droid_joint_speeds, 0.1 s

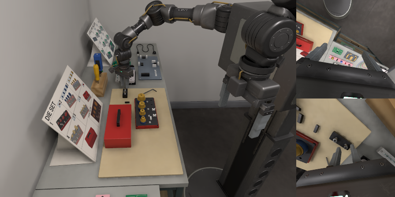R joints 85 58 -119 76 -57 5 -103, 492 -543 67, 0 0 -100, 56 -83 0, 29. L joints 146 34 -121 136 -60 34 -171, 370 230 422, 0 0 -100, 0 100 0, 110. Torso joints 875. Base. Camera 713 523 755, -27 -76 -59, -95 32 2

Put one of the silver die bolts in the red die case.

[-0.14, -0.05, 0.00, -0.10, 0.13, 0.00, -0.02, 0.73, 0.01, 0.01, 0.00, 0.01, 0.00, 0.00, 0.01, 0.00, 0.000, 0.000, 0.000, 0.00]
